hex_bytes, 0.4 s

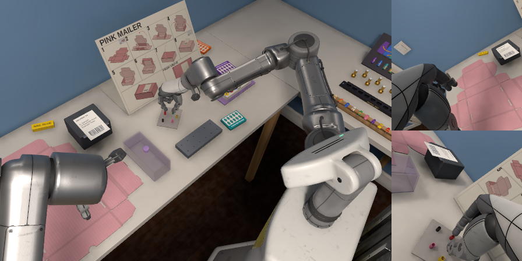R -36 927 830, 0 100 0, -98 0 20, 5, tips 16 35 134, 17 66 135, 7 47 80, -11 44 71. L -227 642 318, 0 100 0, 83 0 -56, 104, tips 9 10 133, 25 -112 135, 6 -113 135, -11 -113 131. Camera 977, 5 78 62, 100 -7 0

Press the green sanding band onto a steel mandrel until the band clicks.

70477A7FF8057FF939F2B800800800800800800800800800800800800800800800800800800000800800800800800800800800800800800800
